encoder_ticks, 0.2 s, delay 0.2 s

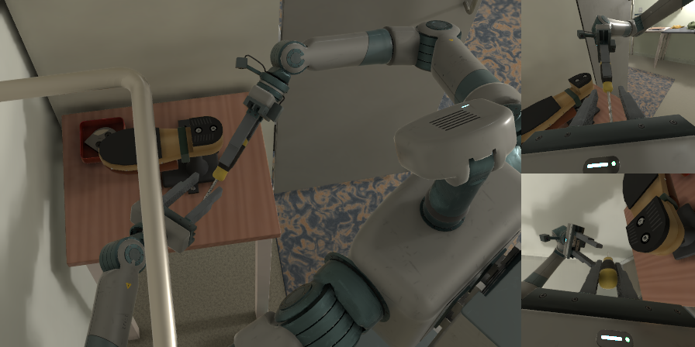R joints 53 35 -65 107 109 -52 29, 505 49 202, -20 88 -43, 21 -39 -90, 31. L joints 28 61 -44 123 -70 37 -51, 486 130 210, 18 -92 -35, -98 -21 3, 50. Torso joints 709. Base. Camera -95 530 1586, 34 -33 -88, -68 -73 1
2649,2449,1310,3261,3293,1455,2383,31,2364,2745,1549,3453,1254,2474,1473,50,709,0,0,2048

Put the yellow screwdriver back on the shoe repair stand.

2648,2448,1310,3261,3293,1455,2382,0,2363,2745,1550,3453,1255,2475,1471,50,709,0,0,2048
